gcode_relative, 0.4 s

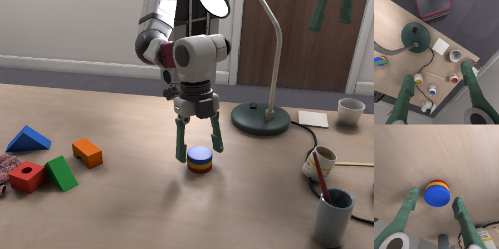R 494 -424 44, 21 -4 -98, 17 99 0, 75. L 521 -77 274, 0 0 -100, 0 100 0, 100. Camera 1047 -880 533, -68 52 -51, 60 80 2

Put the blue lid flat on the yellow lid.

T1 G91 G1 X-0.2 Y-0.3 Z64.5 A0.0 B0.0 C0.0 S98.9
